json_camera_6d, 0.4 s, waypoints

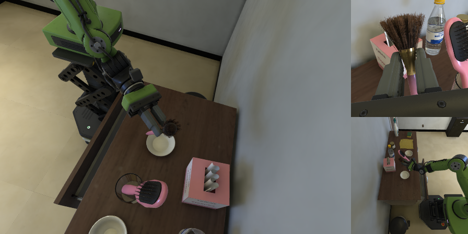R -37 32 481, 58 80 -11, -72 45 -54, 20. Camera 842, 11 -52 -85
{"arm": {"position": [-0.037, 0.032, 0.481], "rotation": [0.382, -0.394, -0.836, -0.716, 0.446, -0.537], "gripper": 0.020}}

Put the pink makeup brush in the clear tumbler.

{"arm": {"position": [-0.096, 0.119, 0.411], "rotation": [0.065, -0.688, -0.723, -0.803, 0.394, -0.447], "gripper": 0.000}}
